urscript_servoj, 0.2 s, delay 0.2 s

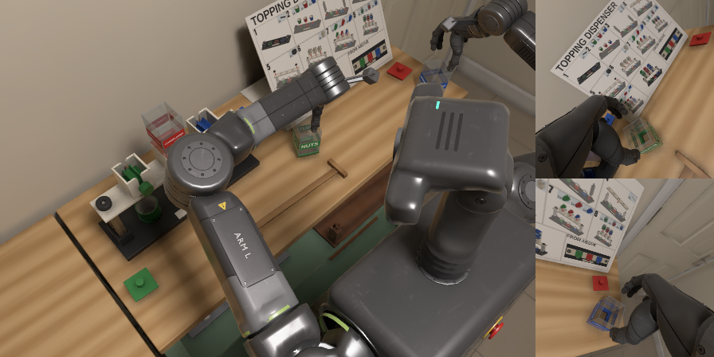R joints 127 101 -104 105 69 -76 32, 391 -588 130, 0 1 -100, 88 -47 -1, 66, tips 15 6 124, 24 87 125, 7 87 125, -10 40 66, -21 40 59. L joints 112 -6 -96 83 73 -69 70, 470 -194 130, -1 1 -100, -90 43 1, 67, tips 15 -6 125, 24 -88 126, 6 -88 125, -10 -40 66, -21 -39 59. Torso joints 229. Base. Camera -15 331 905, 43 -36 -83, -65 -76 -1
servoj([2.2239, 1.7700, -1.8223, 1.8260, 1.2097, -1.3266, 0.5499]) # right
rq_move(80) # right
set_thumb([0.015, 0.006, 0.124]) # right
set_index([0.024, 0.087, 0.125]) # right
set_middle([0.007, 0.087, 0.125]) # right
set_ring([-0.010, 0.040, 0.066]) # right
set_little([-0.021, 0.040, 0.059]) # right
servoj([1.9532, -0.1098, -1.6830, 1.4482, 1.2672, -1.2012, 1.2253]) # left
rq_move(76) # left
set_thumb([0.015, -0.006, 0.125]) # left
set_index([0.024, -0.088, 0.126]) # left
set_middle([0.006, -0.088, 0.125]) # left
set_ring([-0.010, -0.040, 0.066]) # left
set_little([-0.021, -0.039, 0.059]) # left
set_torso([0.229])
set_base([0.000, 0.000, 0.0000])

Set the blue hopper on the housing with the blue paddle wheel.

servoj([2.2244, 1.7698, -1.8215, 1.8260, 1.2099, -1.3275, 0.5498]) # right
rq_move(79) # right
set_index([0.024, 0.086, 0.126]) # right
set_little([-0.021, 0.039, 0.058]) # right
servoj([1.8738, -0.1014, -1.6607, 1.4719, 1.1709, -1.2260, 1.2597]) # left
rq_move(75) # left
set_index([0.023, -0.088, 0.126]) # left
set_base([0.000, 0.000, -0.0003])
